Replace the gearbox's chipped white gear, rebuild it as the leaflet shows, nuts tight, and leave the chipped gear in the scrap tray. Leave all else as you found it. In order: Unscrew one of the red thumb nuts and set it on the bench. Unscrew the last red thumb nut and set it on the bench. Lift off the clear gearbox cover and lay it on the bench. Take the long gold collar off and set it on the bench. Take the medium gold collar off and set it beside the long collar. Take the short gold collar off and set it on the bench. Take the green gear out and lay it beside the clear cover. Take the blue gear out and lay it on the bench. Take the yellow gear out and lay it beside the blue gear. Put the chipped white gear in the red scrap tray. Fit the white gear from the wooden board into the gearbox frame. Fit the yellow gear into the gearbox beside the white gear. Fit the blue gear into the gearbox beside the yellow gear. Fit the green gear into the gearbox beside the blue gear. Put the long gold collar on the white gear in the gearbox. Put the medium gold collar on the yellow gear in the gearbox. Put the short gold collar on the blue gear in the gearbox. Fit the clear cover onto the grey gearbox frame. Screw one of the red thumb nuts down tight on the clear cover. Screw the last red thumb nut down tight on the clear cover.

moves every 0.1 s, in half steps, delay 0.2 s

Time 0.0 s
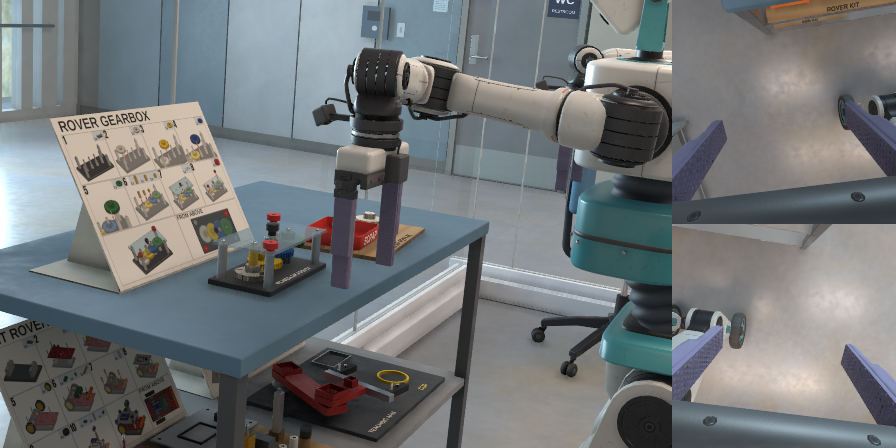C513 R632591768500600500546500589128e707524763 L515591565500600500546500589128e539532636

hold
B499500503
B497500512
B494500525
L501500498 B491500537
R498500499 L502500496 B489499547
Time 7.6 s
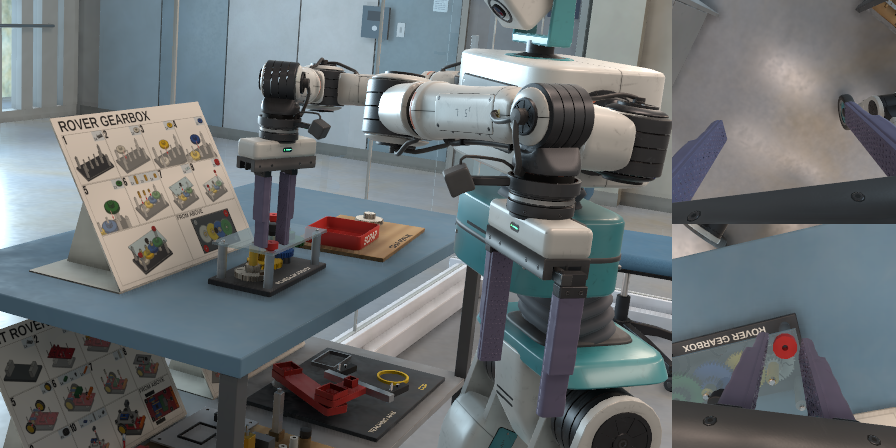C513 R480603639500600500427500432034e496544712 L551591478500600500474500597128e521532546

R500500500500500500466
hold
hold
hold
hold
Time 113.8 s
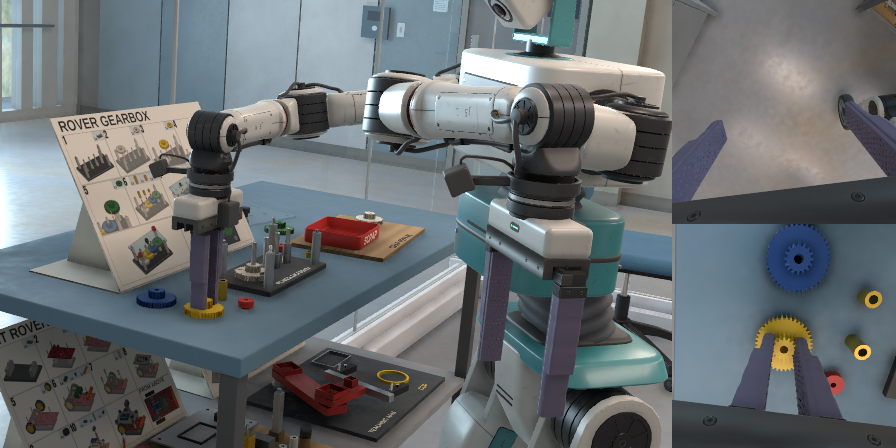C513 R457621609500600500541500591022e489552677 L551591478500600500474500597128e521532546

hold
hold
R500482500
R502462501
R503436506
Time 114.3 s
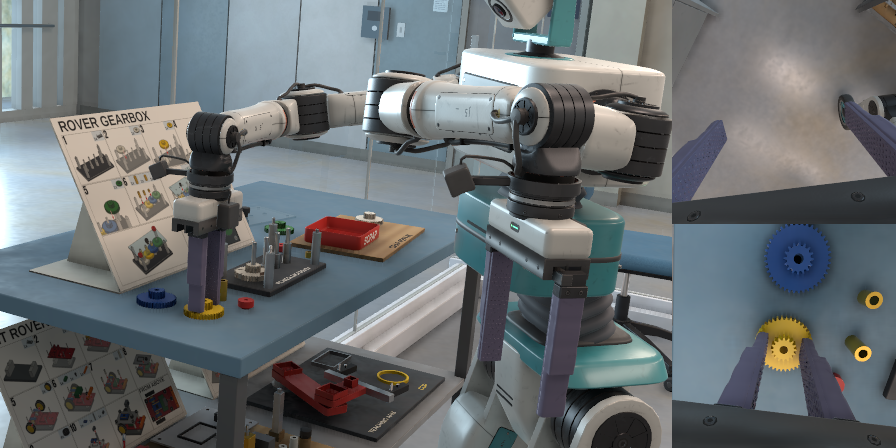C513 R457621609500600500541500591034e489552677 L551591478500600500474500597128e521532546

R507416517
R514416539
R522432561
R531456579
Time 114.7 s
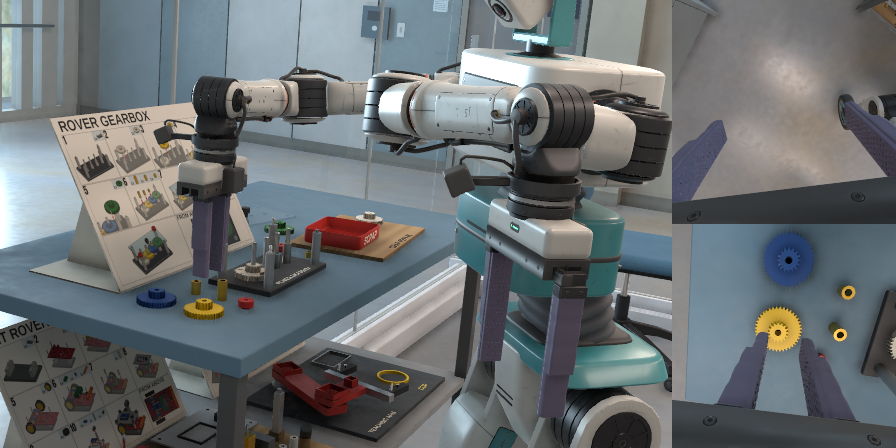C513 R459605611500600499541501591034e488546680 L551591478500600500474500597128e521532546

R536478591
R536492595
R536500595
R534506590
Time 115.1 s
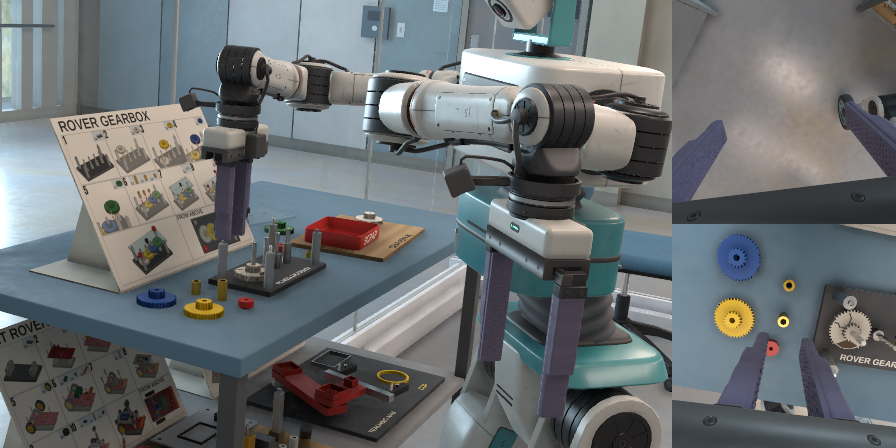C513 R465597630499600499541501591034e490542697 L551591478500600500474500597128e521532546

R531508579
R521516551
R510524523
R503518508
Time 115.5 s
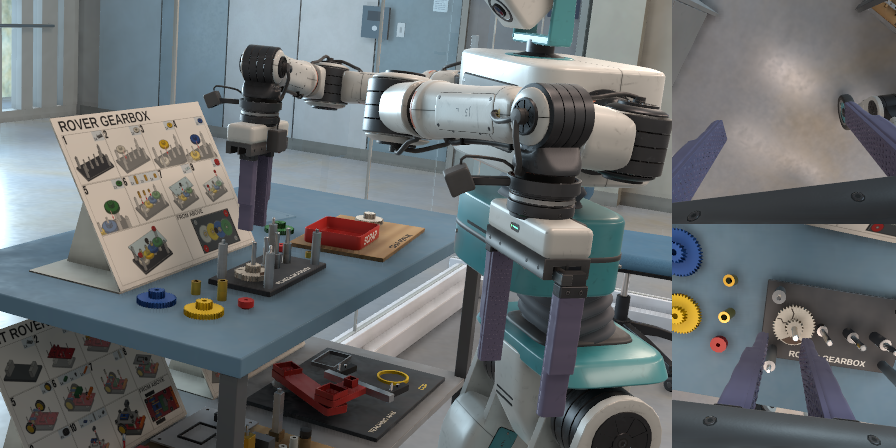C513 R472598648499600499541501591034e498543716 L551591478500600500474500597128e521532546

hold
hold
hold
R500520500
R500540500
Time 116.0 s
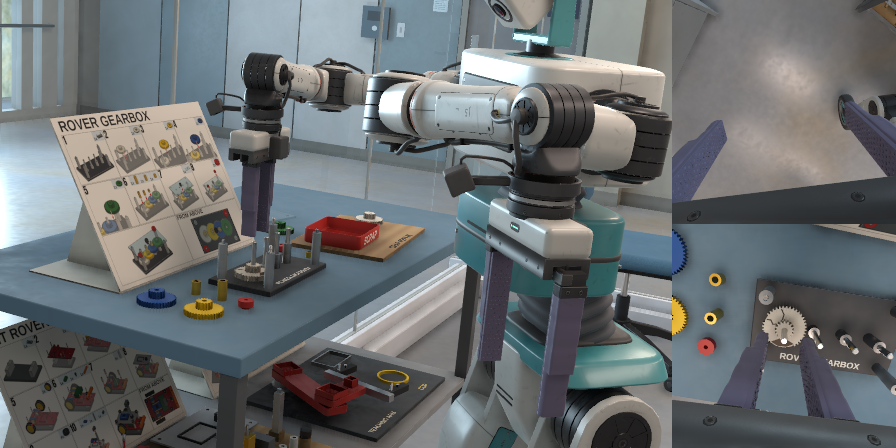C513 R473601650500600500541500591034e500544719 L551591478500600500474500597128e521532546

R500558500
R502566501
R502554501
R500534500
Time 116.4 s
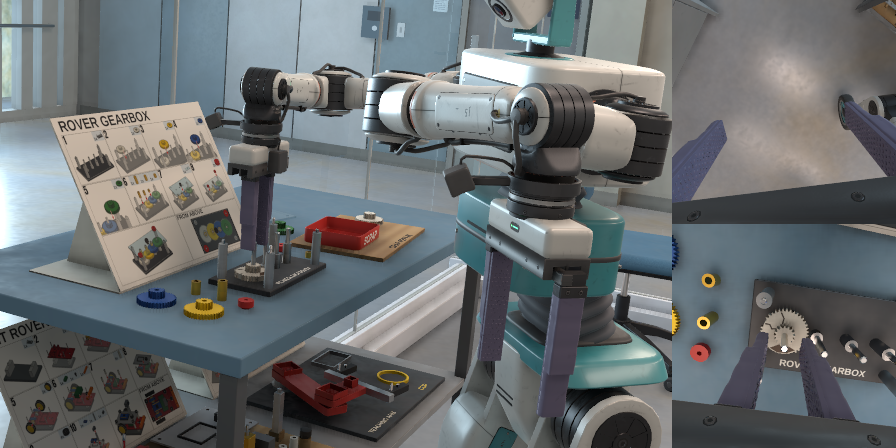C513 R473609650500600500541500591034e500547719 L551591478500600500474500597128e521532546

R500516500
R500504500
hold
R500500500500502500466
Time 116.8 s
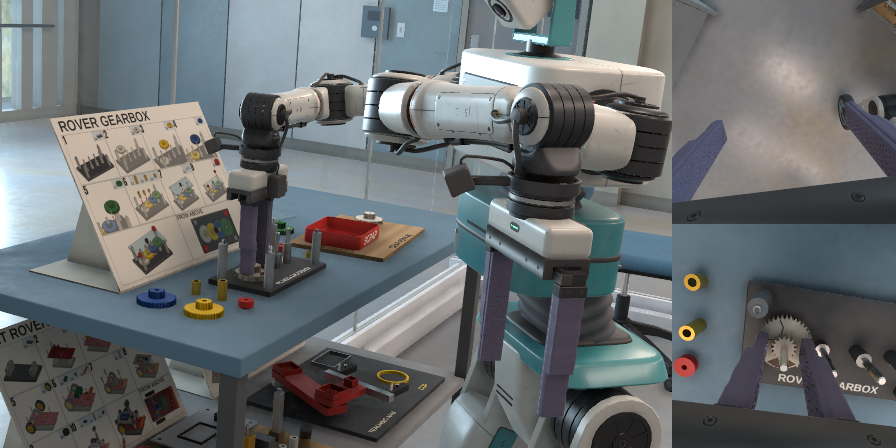C513 R473617650500600500541500591034e501551719 L551591478500600500474500597128e521532546

hold
hold
hold
hold
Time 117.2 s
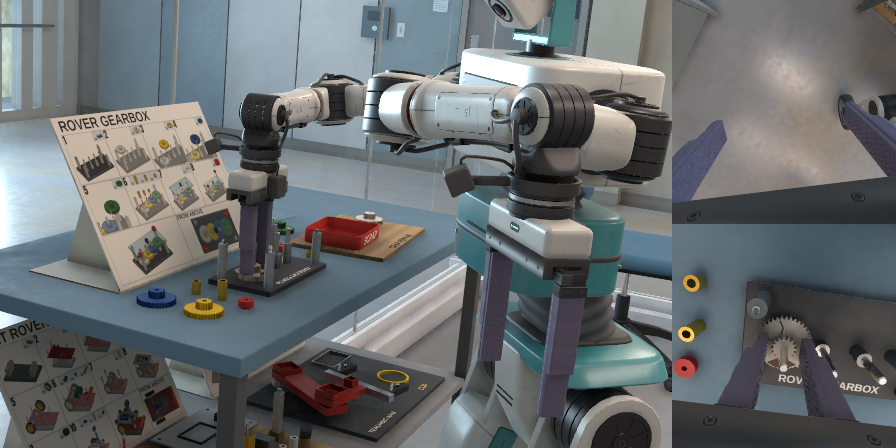C513 R473617650500600500542500591030e501551719 L551591478500600500474500597128e521532546

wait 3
R500480500e496486498
R500456500e496474500
R500438500
R500428500
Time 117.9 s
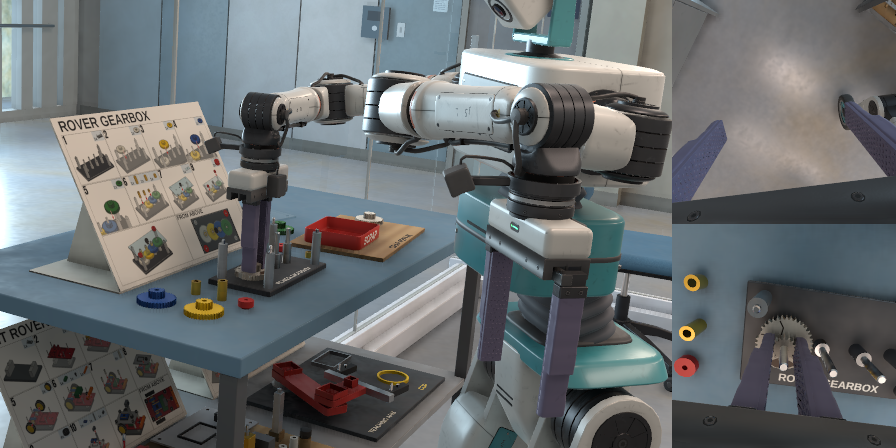C513 R473616650500600500542500591021e501549719 L551591478500600500474500597128e521532546

R500422500
R503424504
R512436524
R525452551
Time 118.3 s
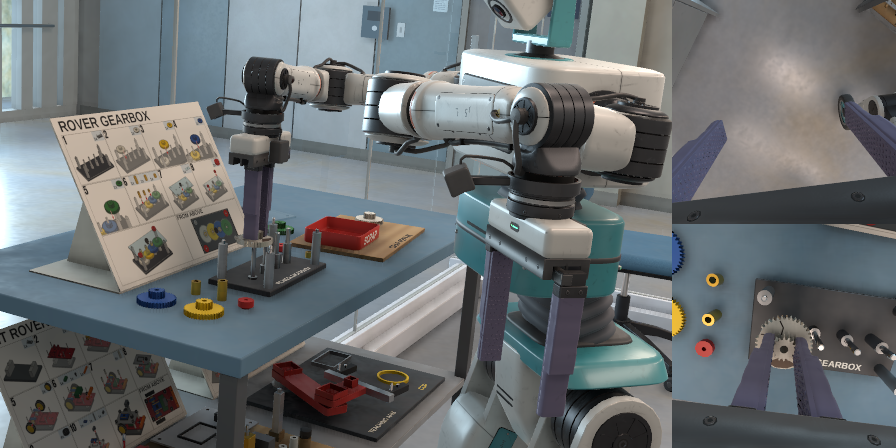C513 R473600650500600500542500591021e500543719 L551591478500600500474500597128e521532546

R538476578
R546498594
R549508597
R549508597
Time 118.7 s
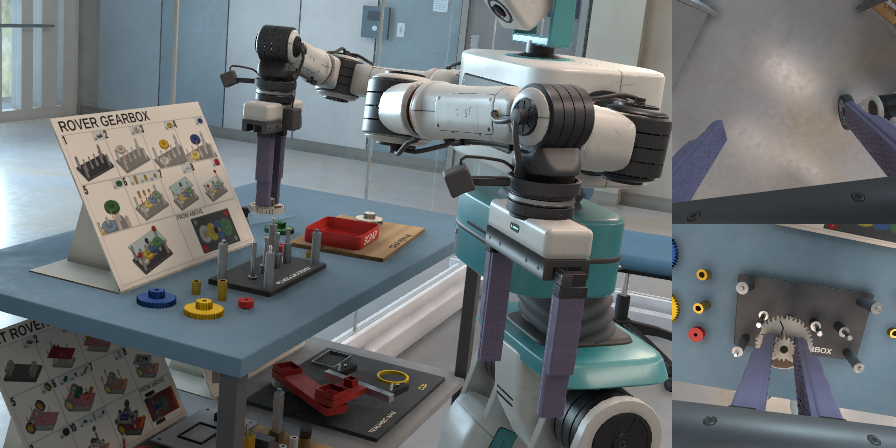C513 R478590660499600499542501591021e506539728 L551591478500600500474500597128e521532546

R549508597
R548506599
R548506599
R549506597
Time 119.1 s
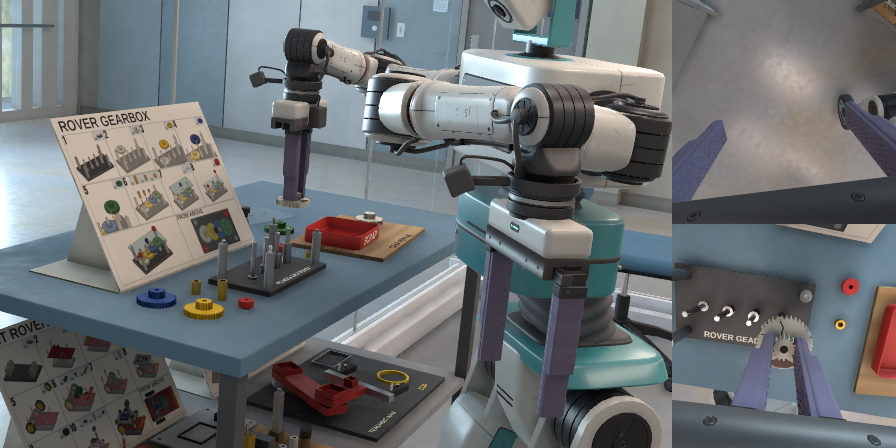C513 R488591682499600499542501591021e527539745 L551591478500600500474500597128e521532546

R549508597
R550508598e622490516
R550506598e617494505
R547510596e604498495
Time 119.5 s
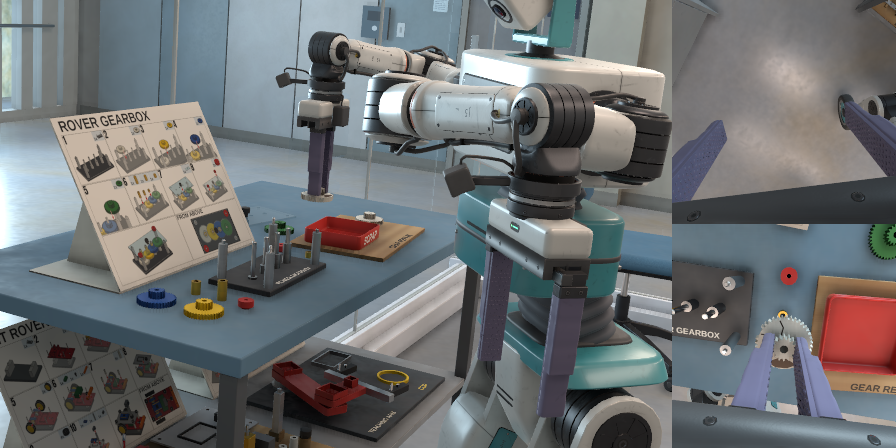C513 R499593704500600499542501591021e554536754 L551591478500600500474500597128e521532546

R540530584503500499500
R531550566
R518550539
R506538514
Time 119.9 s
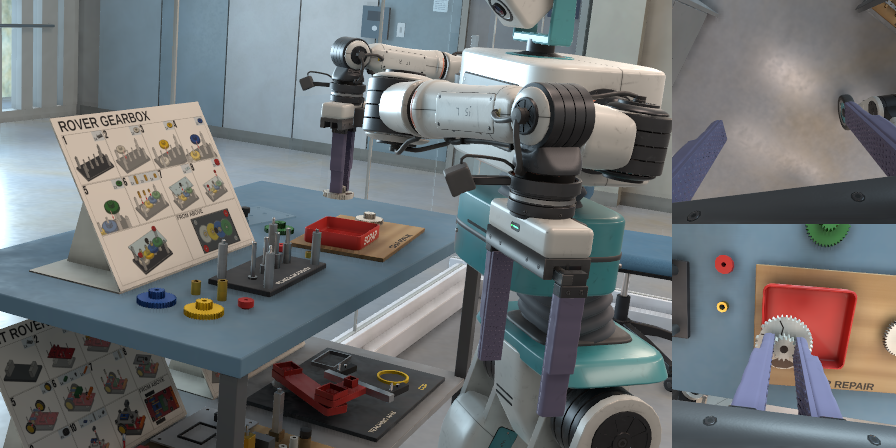C513 R509596725500600499542501591021e578535754 L551591478500600500474500597128e521532546

R501520503
hold
hold
hold
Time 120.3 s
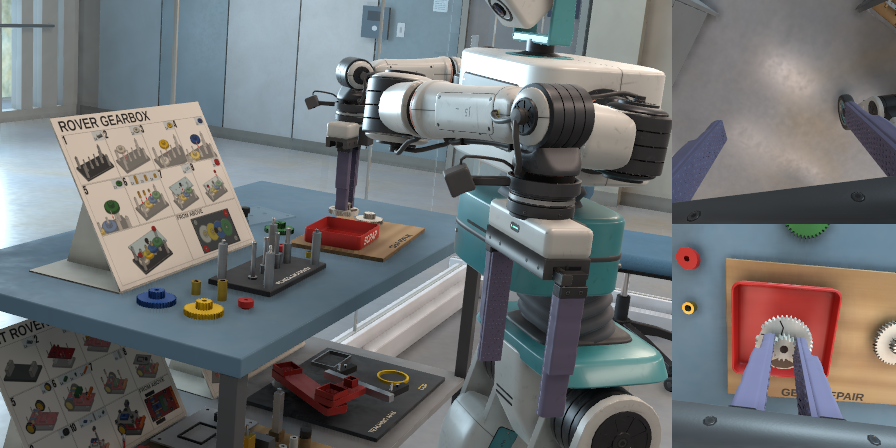C513 R511605730500600500542500591021e583534753 L551591478500600500474500597128e521532546

hold
R500514500
R500532500
R500546500
R500552500e495506502
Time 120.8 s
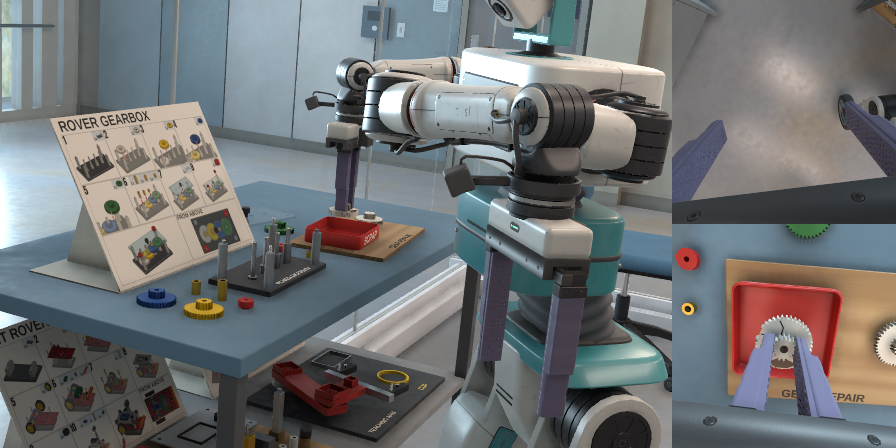C513 R511606730500600500542500591021e583534753 L551591478500600500474500597128e521532546

R500544500
R500528500500500500513
R500512500
hold
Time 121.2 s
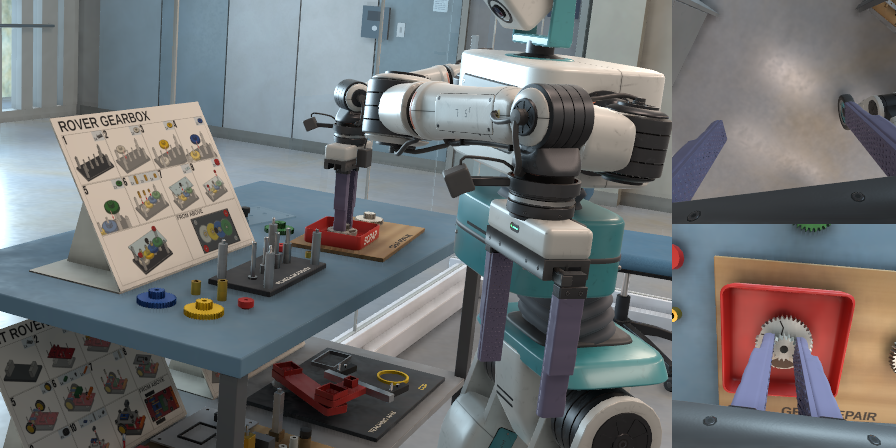C513 R511617730500600500542500591021e581534754 L551591478500600500474500597128e521532546

hold
hold
hold
hold
